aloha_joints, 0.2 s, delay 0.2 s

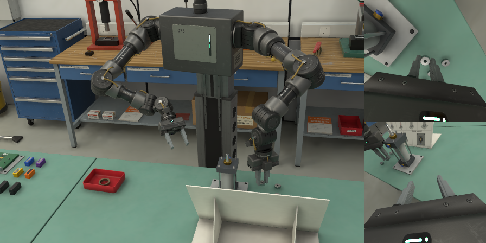R joints 66 18 -125 116 32 -55 -116, 453 53 128, 60 63 -50, 73 -69 0, 58. L joints 83 52 -117 92 -58 -6 -8, 479 426 49, 0 0 -100, -68 73 0, 23. Torso joints 803. Camera 1760 750 1018, -79 -41 -47, -43 90 -6
[1.443, 0.912, -2.038, 1.613, -1.004, -0.105, -0.134, 0.21, 1.145, 0.311, -2.180, 2.019, 0.557, -0.952, -2.027, 0.53, 0.803]

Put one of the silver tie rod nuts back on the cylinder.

[1.517, 0.922, -1.891, 1.718, -1.220, -0.085, 0.842, 0.00, 1.147, 0.312, -2.179, 2.022, 0.555, -0.955, -2.025, 0.53, 0.801]
